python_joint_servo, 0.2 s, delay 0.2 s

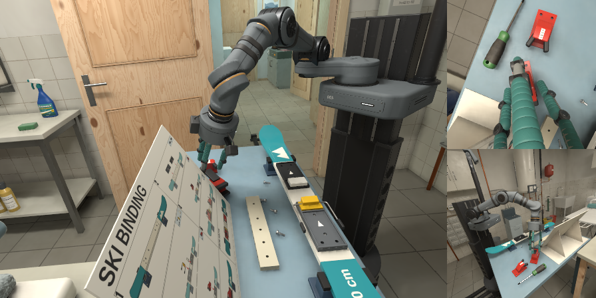R joints 50 -66 64 59 -49 78 63, 637 -106 90, 3 -42 -91, -83 -52 22, 62. Torso joints 843. Base. Camera 960 476 471, -49 -75 -45, -81 58 -7
arm.servo_j([0.869, -1.157, 1.116, 1.028, -0.849, 1.353, 1.106])
arm.gripper.move(0.062)
torso.move(0.843)
base.move(0.000, 0.000, 0.000)

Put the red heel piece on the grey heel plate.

arm.servo_j([0.894, -1.187, 1.197, 1.023, -0.849, 1.268, 1.186])
